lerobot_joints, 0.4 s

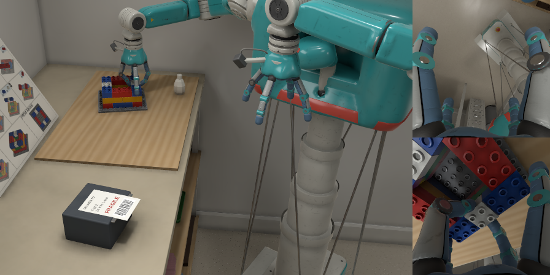R joints -51 54 43 111 -109 89 26, 100 -639 875, 0 0 -100, -72 70 0, 25, tips 0 -18 122, 77 0 122, 0 20 122, -75 0 121. L joints 98 26 -66 100 -80 96 5, 354 -6 1089, 0 0 -100, 0 -100 0, 126, tips 0 73 123, 73 0 123, 0 -73 123, -73 0 123. Torso joints 475. Base. Camera 1184 359 1541, -72 -47 -51, -56 83 4
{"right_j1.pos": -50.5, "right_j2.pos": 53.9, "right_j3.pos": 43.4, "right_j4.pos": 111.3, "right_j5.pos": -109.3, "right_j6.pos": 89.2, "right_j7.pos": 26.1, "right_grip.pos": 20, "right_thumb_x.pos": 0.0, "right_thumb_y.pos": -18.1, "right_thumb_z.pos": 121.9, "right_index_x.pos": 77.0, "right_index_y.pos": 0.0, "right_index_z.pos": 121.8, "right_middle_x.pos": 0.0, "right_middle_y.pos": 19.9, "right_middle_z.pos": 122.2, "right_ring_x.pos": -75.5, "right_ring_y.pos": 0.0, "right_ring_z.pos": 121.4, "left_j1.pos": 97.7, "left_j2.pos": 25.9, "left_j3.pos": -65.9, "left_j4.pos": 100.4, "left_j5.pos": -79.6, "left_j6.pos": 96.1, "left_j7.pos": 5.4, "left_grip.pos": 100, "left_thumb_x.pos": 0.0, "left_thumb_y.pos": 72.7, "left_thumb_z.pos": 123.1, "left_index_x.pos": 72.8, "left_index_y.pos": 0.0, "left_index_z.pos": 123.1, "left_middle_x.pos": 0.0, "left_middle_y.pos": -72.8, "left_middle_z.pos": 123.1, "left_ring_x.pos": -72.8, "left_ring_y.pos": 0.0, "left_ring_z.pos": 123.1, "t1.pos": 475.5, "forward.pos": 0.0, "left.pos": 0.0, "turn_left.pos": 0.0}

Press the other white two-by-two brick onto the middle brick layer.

{"right_j1.pos": -49.5, "right_j2.pos": 53.5, "right_j3.pos": 41.1, "right_j4.pos": 109.8, "right_j5.pos": -110.6, "right_j6.pos": 87.7, "right_j7.pos": 25.6, "right_grip.pos": 7, "right_thumb_x.pos": 0.0, "right_thumb_y.pos": 8.7, "right_thumb_z.pos": 104.0, "right_index_x.pos": 76.9, "right_index_y.pos": 0.0, "right_index_z.pos": 121.8, "right_middle_x.pos": 0.0, "right_middle_y.pos": -19.2, "right_middle_z.pos": 92.2, "right_ring_x.pos": -75.1, "right_ring_y.pos": 0.0, "right_ring_z.pos": 121.6, "left_j1.pos": 97.9, "left_j2.pos": 25.5, "left_j3.pos": -65.9, "left_j4.pos": 99.9, "left_j5.pos": -79.6, "left_j6.pos": 96.2, "left_j7.pos": 5.3, "left_grip.pos": 100, "left_thumb_x.pos": 0.0, "left_thumb_y.pos": 72.7, "left_thumb_z.pos": 123.1, "left_index_x.pos": 72.8, "left_index_y.pos": 0.0, "left_index_z.pos": 123.1, "left_middle_x.pos": 0.0, "left_middle_y.pos": -72.8, "left_middle_z.pos": 123.1, "left_ring_x.pos": -72.8, "left_ring_y.pos": 0.0, "left_ring_z.pos": 123.1, "t1.pos": 475.1, "forward.pos": 0.2, "left.pos": 0.0, "turn_left.pos": 0.0}
